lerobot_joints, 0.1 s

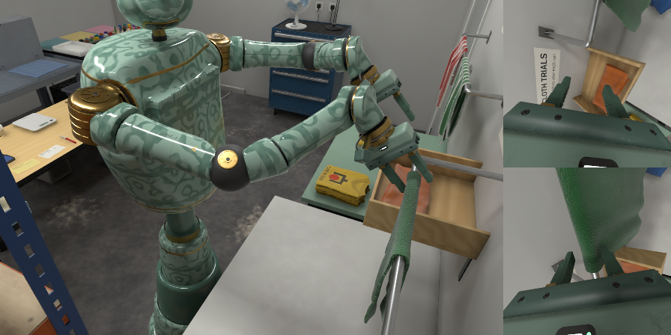R joints 78 0 -58 62 56 -98 -11, 665 -10 1377, 72 0 -70, -70 -1 -72, 48. L joints 87 33 -70 97 82 -104 1, 596 160 1421, 71 1 -71, -71 0 -71, 60. Torso joints 603. Base. Camera 612 -698 1831, -36 73 -58, 90 44 1
{"right_j1.pos": 78.0, "right_j2.pos": -0.3, "right_j3.pos": -58.3, "right_j4.pos": 61.9, "right_j5.pos": 56.3, "right_j6.pos": -97.5, "right_j7.pos": -11.0, "right_grip.pos": 44, "left_j1.pos": 86.7, "left_j2.pos": 33.2, "left_j3.pos": -69.6, "left_j4.pos": 97.1, "left_j5.pos": 82.2, "left_j6.pos": -103.8, "left_j7.pos": 0.5, "left_grip.pos": 55, "t1.pos": 603.4, "forward.pos": 0.0, "left.pos": 0.0, "turn_left.pos": 0.0}

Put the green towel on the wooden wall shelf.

{"right_j1.pos": 77.2, "right_j2.pos": 2.1, "right_j3.pos": -57.0, "right_j4.pos": 68.8, "right_j5.pos": 58.6, "right_j6.pos": -103.5, "right_j7.pos": -7.6, "right_grip.pos": 50, "left_j1.pos": 86.7, "left_j2.pos": 32.2, "left_j3.pos": -69.8, "left_j4.pos": 96.5, "left_j5.pos": 81.8, "left_j6.pos": -103.9, "left_j7.pos": 0.9, "left_grip.pos": 55, "t1.pos": 603.5, "forward.pos": 0.0, "left.pos": -0.1, "turn_left.pos": 0.0}
